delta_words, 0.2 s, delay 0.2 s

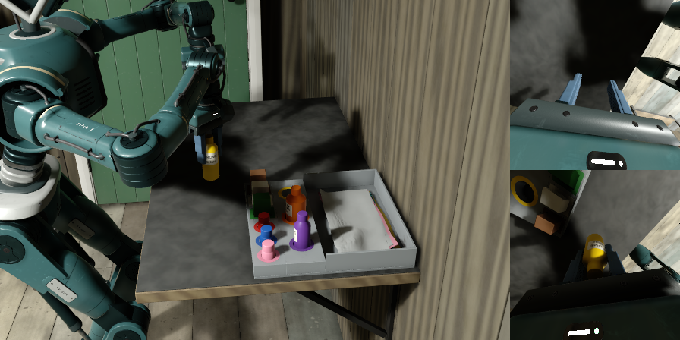R -123 635 1179, -1 100 -1, -66 -2 -75, 37. L -151 602 1475, 0 100 0, -99 0 -15, 49. Base. Camera 1608, -2 50 87, 100 3 0

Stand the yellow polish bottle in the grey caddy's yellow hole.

R right 68 up 1 away 5 tipaway 0 close 4 L right 0
